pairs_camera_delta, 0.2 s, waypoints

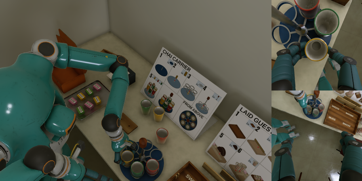R -146 266 803, 35 42 84, 85 23 -47, 126, tips 0 -75 146, 12 74 147, -12 74 147. L -40 301 1156, 25 74 63, -53 64 -55, 47, tips 0 32 145, 12 -32 147, -12 -32 147. Base. Camera 1894, 1 -65 -76

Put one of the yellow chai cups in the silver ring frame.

R: position x=+0 y=+0 z=+0 | L: position x=+0 y=+1 z=+2 rotation rx=+0.1 ry=-0.2 rz=+0.0 grip=-14 thumb thumb_x=+0 thumb_y=+1 thumb_z=+0 index index_x=+0 index_y=+0 index_z=+1 middle middle_x=+0 middle_y=+1 middle_z=+0 | base forward=+0 left=+0 turn_left=+0.0
